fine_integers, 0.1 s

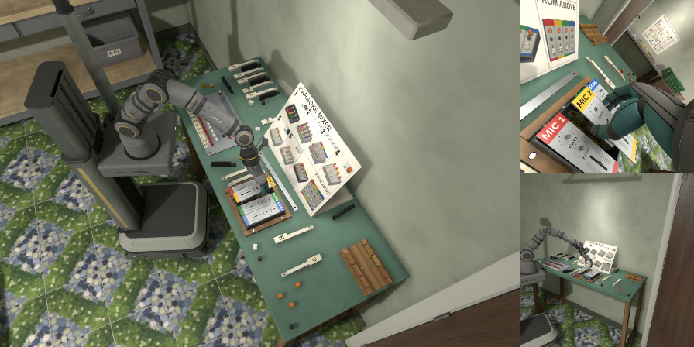R 533 -239 93, 0 1 -100, 38 -92 0, 36, tips 13 14 104, 20 63 105, 6 63 105. Base. Camera 489 -870 1247, 3 51 -86, 100 -5 1
53332,-23883,9305,-30767,-6115,-34,3637,1291,1402,10422,2019,6294,10514,578,6305,10527,0,0,0

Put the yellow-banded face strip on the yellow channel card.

53322,-23856,9080,-30749,-6135,-17,2193,1362,2608,10234,1909,5646,10419,550,5657,10374,1,0,0
